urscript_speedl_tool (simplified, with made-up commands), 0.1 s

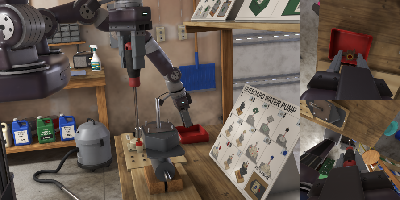R -47 101 806, -1 100 0, 68 1 -73, 32. L 127 454 1463, 24 97 10, 15 7 -99, 47. Base. Camera 533, -2 23 97, 100 7 0

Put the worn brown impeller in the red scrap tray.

right: speedl(in_tool([0.000, 0.000, 0.000, 0.00, 0.00, 0.00]), a=5)
right: rq_move(193)
left: speedl(in_tool([-0.032, 0.010, 0.094, 0.00, 0.00, 0.00]), a=5)
left: rq_move(153)
set_base([0.000, 0.000, 0.00])
